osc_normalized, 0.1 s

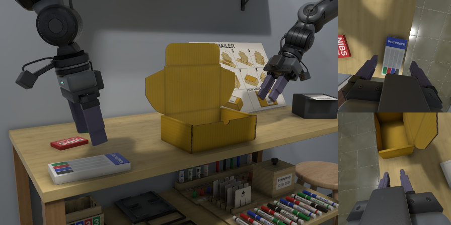R 310 -215 109, -1 62 -79, 100 0 0, 31. L 279 336 84, -1 -21 -98, -100 3 0, 92. Base. Camera -326 535 254, 83 -52 -21, -54 -84 0

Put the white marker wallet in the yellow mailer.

[0.000, 0.000, 0.000, 0.000, 0.000, 0.000, 0.34, 0.000, 0.000, -0.088, 0.000, 0.000, 0.000, -0.96, 0.000, 0.000, 0.000]
